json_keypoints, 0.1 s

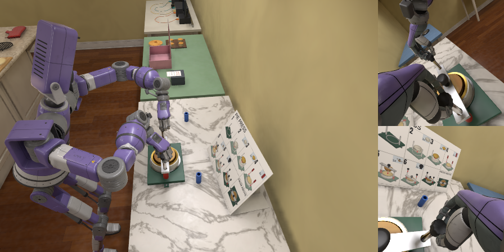R 495 -107 1029, 1 0 -100, 83 -56 1, 25, tips 7 28 123, 22 68 125, 4 67 124, -13 65 121. L 500 105 1029, 1 -1 -100, 0 100 -1, 26, tips 20 -26 124, 20 -70 126, 4 -65 124, -13 -63 122. Base. Camera 534 -916 1920, 8 75 -66, 99 -11 -1
{"right": {"points": [493.7, -107.1, 1148.8, 476.6, -94.4, 1028.6, 513.8, -119.4, 1029.0], "thumb": [6.6, 27.7, 123.2], "index": [22.2, 68.2, 125.0], "middle": [3.6, 66.9, 124.5], "ring": [-12.7, 64.9, 121.4]}, "left": {"points": [498.5, 106.2, 1148.8, 499.7, 127.7, 1028.6, 499.9, 81.9, 1029.1], "thumb": [20.2, -26.4, 123.9], "index": [20.4, -70.0, 125.7], "middle": [3.5, -64.5, 124.4], "ring": [-12.5, -62.5, 121.9]}, "base": [0.0, 0.0, 0.000]}

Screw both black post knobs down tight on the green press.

{"right": {"points": [497.0, -106.2, 1148.8, 484.6, -97.8, 1028.8, 509.5, -114.4, 1028.8], "thumb": [18.6, 41.7, 120.2], "index": [20.2, 61.2, 123.0], "middle": [3.7, 64.9, 123.5]}, "left": {"points": [499.2, 105.6, 1147.8, 499.8, 120.3, 1027.8, 499.7, 89.5, 1027.9], "thumb": [11.2, -39.4, 119.9], "index": [20.4, -59.0, 122.7], "middle": [4.3, -62.9, 123.8], "ring": [-12.6, -62.4, 121.9]}, "base": [-0.1, 0.0, 0.000]}
